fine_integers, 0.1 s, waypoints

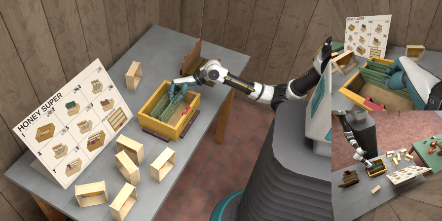R 561 -177 109, 19 63 -75, 98 -14 13, 0, tips 15 39 124, 20 53 126, 4 52 125, -13 50 122, -27 49 109. Base. Camera 310 752 1163, 19 -62 -76, -96 -30 0
56068,-17652,10874,-19611,-17773,-8477,0,1528,3943,12404,1998,5309,12583,409,5179,12509,-1275,5031,12176,-2726,4901,10859,0,0,0

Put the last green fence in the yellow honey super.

56082,-17624,9892,-19617,-17809,-8594,0,1528,4140,12354,2005,5215,12535,404,5185,12508,-1264,5020,12151,-2716,4883,10851,4,-45,0
